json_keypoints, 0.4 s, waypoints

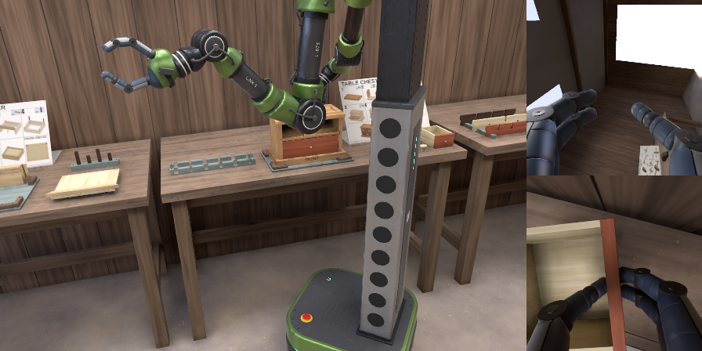R 427 -657 897, 27 -7 -96, -48 -87 -7, 7, tips 0 -12 145, 12 12 147, -12 12 146. L 390 662 1355, 56 79 26, 15 21 -97, 40, tips 0 29 145, 12 -28 147, -12 -28 147. Base. Camera -351 1331 1489, 44 -80 -41, -88 -46 -5
{"right": {"points": [394.6, -648.4, 1012.1, 433.1, -645.3, 897.6, 419.9, -669.2, 895.8], "thumb": [0.0, -12.4, 145.0], "index": [11.5, 12.0, 146.5], "middle": [-11.5, 12.2, 146.2]}, "left": {"points": [323.3, 567.4, 1323.8, 394.5, 668.6, 1325.6, 385.6, 656.0, 1383.6], "thumb": [0.0, 29.0, 145.5], "index": [11.5, -28.2, 147.0], "middle": [-11.5, -28.0, 146.8]}, "base": [0.0, 0.0, 0.000]}

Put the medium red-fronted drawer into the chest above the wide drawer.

{"right": {"points": [474.6, -551.8, 1037.0, 529.7, -524.3, 933.6, 524.8, -542.8, 927.9], "thumb": [0.0, 17.5, 127.0], "index": [11.5, -12.7, 134.2], "middle": [-11.5, -11.5, 134.8]}, "left": {"points": [324.0, 567.8, 1323.5, 395.2, 668.9, 1325.0, 386.4, 656.4, 1383.1], "thumb": [0.0, 29.0, 145.4], "index": [11.5, -28.3, 146.9], "middle": [-11.5, -28.1, 146.7]}, "base": [0.0, 0.1, 0.000]}
